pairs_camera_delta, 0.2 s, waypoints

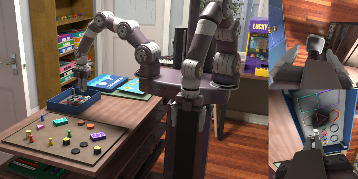R -312 -7 1863, -1 94 33, -92 -14 37, 15. L 203 137 1169, -1 94 34, -92 -15 36, 94. Base. Camera 738, 2 -94 -34

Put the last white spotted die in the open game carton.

R: position x=-2 y=+10 z=+34 rotation rx=+0.6 ry=-1.5 rz=-0.3 grip=-15 | L: position x=+0 y=+0 z=+0 | base forward=+0 left=+0 turn_left=+0.0
